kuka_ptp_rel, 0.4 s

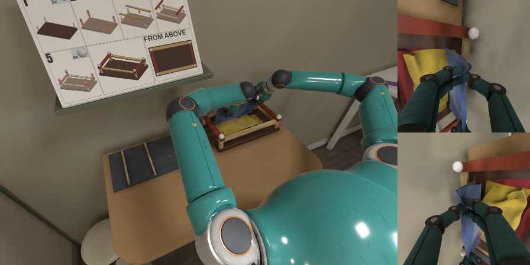R joints 109 73 -73 103 -115 67 59, 664 -217 137, 62 2 -78, -78 -5 -62, 0, tips 0 -5 147, 12 6 148, -12 6 148. L joints 132 31 -95 81 -110 71 88, 653 -51 130, 63 2 -78, 78 4 63, 0, tips 0 5 143, 12 -8 145, -12 -9 145. Torso joints 380. Base. Camera -29 322 719, 68 -24 -69, -36 -93 -3

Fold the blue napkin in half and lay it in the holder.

R: PTP_REL {A1 -0.21, A2 0.14, A3 0.03, A4 0.33, A5 2.67, A6 1.44, A7 -0.89}
L: PTP_REL {A1 -0.63, A2 -0.04, A3 0.89, A4 0.08, A5 2.79, A6 0.86, A7 -1.20}
